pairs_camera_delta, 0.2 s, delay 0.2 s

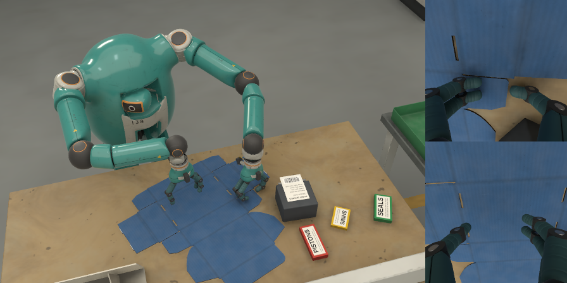R -97 186 1647, 8 73 68, 83 -43 36, 88, tips 0 -53 146, 12 52 147, -12 52 147. L 142 196 1707, 2 80 60, 83 -35 43, 42, tips 0 30 129, 12 -29 130, -12 -29 130. Base. Camera 2180, -5 -72 -69

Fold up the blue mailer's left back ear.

R: position x=+3 y=+17 z=+19 rotation rx=-0.1 ry=-0.6 rz=+0.6 grip=-1 thumb thumb_x=+0 thumb_y=+0 thumb_z=+0 index index_x=+0 index_y=+0 index_z=+0 middle middle_x=+0 middle_y=+0 middle_z=+0 | L: position x=+0 y=+2 z=+2 rotation rx=+0.0 ry=+0.0 rz=+0.2 grip=+1 thumb thumb_x=+0 thumb_y=+1 thumb_z=+1 index index_x=+0 index_y=+0 index_z=+0 middle middle_x=+0 middle_y=+0 middle_z=+0 | base forward=+0 left=+0 turn_left=+0.0
